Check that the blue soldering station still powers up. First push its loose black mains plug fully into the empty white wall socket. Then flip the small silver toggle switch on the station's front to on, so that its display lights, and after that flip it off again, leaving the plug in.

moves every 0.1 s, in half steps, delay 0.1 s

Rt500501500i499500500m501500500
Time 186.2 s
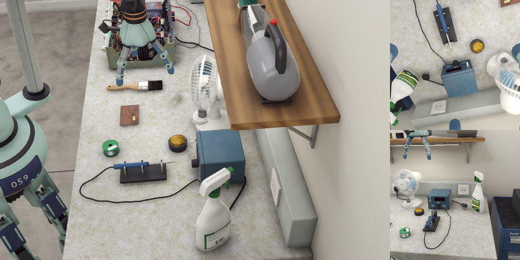C543 R461687512500600500564500577142t500418647i571541647m429541647e375615504

R505506496t500512500i490494500m510494500
R512516491
R522528483t500511499i491495499m509495499
R529540474t500507499i491495499m509495499
R531550469t500506500i490495500m510495500
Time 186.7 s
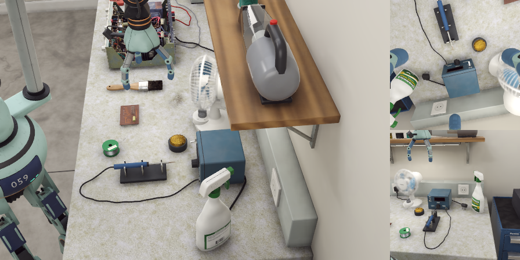C543 R464691509500600501564500577122t500431647i560534647m440534647e378616504

R530550467497500499500t500505500i490494500m510494500
R530550465t500505500i489494500m511494500
R529552463t500507500i490494500m510494500
R526552462t500508500i490494500m510494500
R525552463t500509500i490494500m510494500
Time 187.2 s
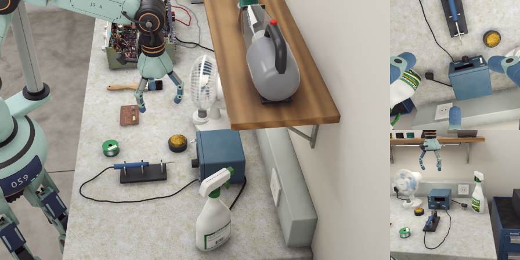C543 R473706500500600500564500577092t500441647i544526647m456526647e387621502

R523550466499502498500t500509500i490494500m510494500
R525550463t500509500i491495500m509495500
R524552461t500510500i496497500m504497500
R522554462497500499500t500512500i496498500m504498500
R520552463t500504500i499499500m501499500
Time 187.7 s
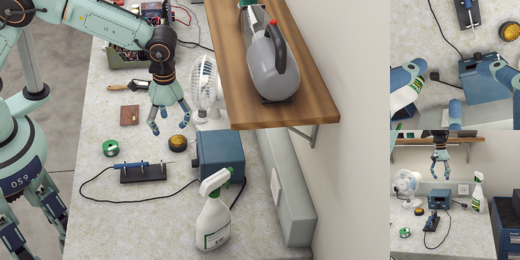C543 R479720489500600500565500576064t500455647i533519647m467519647e396627498

R522552462t500509498i485491496m515491496
R525552463499502498500t500505500i499499500m501499500
R525552463t500513497i486492495m514492495
R525552465t500501501i506504502m494504502
R526552467497500499500t500498501
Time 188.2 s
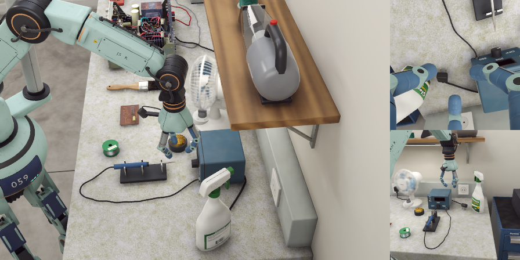C543 R485734479501600499565500576040t500469645i523513644m477513644e405635493

R529552468
R531552469497502499500
R534552470
R537552473499502496500
R541550478
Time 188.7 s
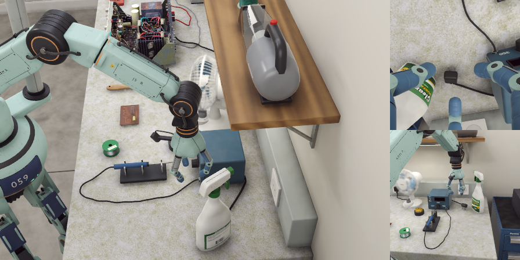C543 R494749470501600497566501575055t500465647i530518647m470518647e415647489

R544548479
R544548481497502499500
R548546484
R549546488
R548546491499500496500
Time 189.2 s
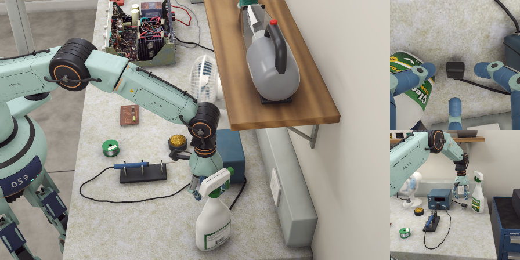C543 R506762465502600496567501574055t500465647i530518647m470518647e425665486

R540540492
R528530496
R516520498
hold
hold
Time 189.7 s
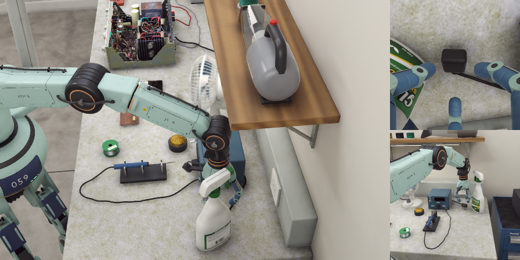C543 R514770464503600496567501574055t500465647i530518647m470518647e431683486

hold
hold
R500510500
R502520499
R503528497
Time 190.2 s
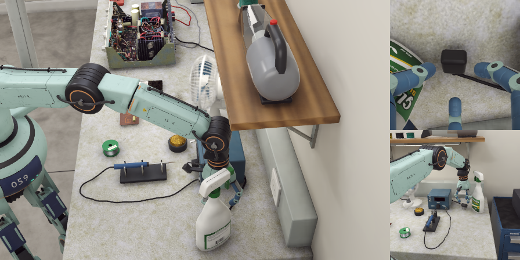C543 R514772464504600496567501574055t500465647i530518647m470518647e431684486

R503532497498500501500
R502532499
R503524501
R502512499
hold
